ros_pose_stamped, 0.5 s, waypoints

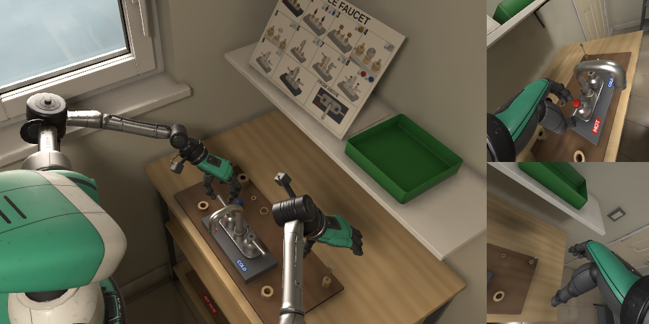R 570 27 328, 0 0 -100, 100 0 0, 96, tips 15 -12 123, 21 106 124, 4 106 125, -13 107 122, -28 104 102. L 424 369 163, 2 -16 -99, -89 44 -9, 36, tips 15 -23 124, 24 -71 126, 6 -76 128, -10 -41 65, -22 -39 59. Base. Camera 195 -479 1237, 22 65 -73, 95 -31 2
right_pose: {position: {x: 0.5697, y: 0.0273, z: 0.3276}, orientation: {x: -0.707, y: -0.708, z: 0.000, w: 0.002}}
right_gripper: {position: 0.0960}
right_thumb: {thumb_x: 0.0149, thumb_y: -0.0120, thumb_z: 0.1231}
right_index: {index_x: 0.0211, index_y: 0.1056, index_z: 0.1242}
right_middle: {middle_x: 0.0039, middle_y: 0.1063, middle_z: 0.1253}
right_ring: {ring_x: -0.0125, ring_y: 0.1067, ring_z: 0.1216}
right_little: {little_x: -0.0282, little_y: 0.1044, little_z: 0.1022}
left_pose: {position: {x: 0.4235, y: 0.3691, z: 0.1631}, orientation: {x: 0.522, y: -0.849, z: 0.072, w: 0.032}}
left_gripper: {position: 0.0356}
left_thumb: {thumb_x: 0.0152, thumb_y: -0.0228, thumb_z: 0.1242}
left_index: {index_x: 0.0242, index_y: -0.0711, index_z: 0.1257}
left_middle: {middle_x: 0.0061, middle_y: -0.0756, middle_z: 0.1281}
left_ring: {ring_x: -0.0102, ring_y: -0.0406, ring_z: 0.0654}
left_little: {little_x: -0.0216, little_y: -0.0394, little_z: 0.0592}
base: {forward: 0.0000, left: 0.0000, turn_left: 0.000}

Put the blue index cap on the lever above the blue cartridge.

right_pose: {position: {x: 0.5698, y: 0.0272, z: 0.3272}, orientation: {x: -0.707, y: -0.708, z: 0.000, w: 0.002}}
left_pose: {position: {x: 0.4830, y: 0.4244, z: 0.1210}, orientation: {x: 0.388, y: -0.921, z: 0.025, w: 0.017}}
left_gripper: {position: 0.0332}
left_thumb: {thumb_x: 0.0153, thumb_y: -0.0227, thumb_z: 0.1242}
left_index: {index_x: 0.0242, index_y: -0.0710, index_z: 0.1258}
left_middle: {middle_x: 0.0061, middle_y: -0.0706, middle_z: 0.1251}
left_ring: {ring_x: -0.0102, ring_y: -0.0407, ring_z: 0.0654}
left_little: {little_x: -0.0213, little_y: -0.0395, little_z: 0.0593}
base: {forward: -0.0001, left: -0.0001, turn_left: 0.000}
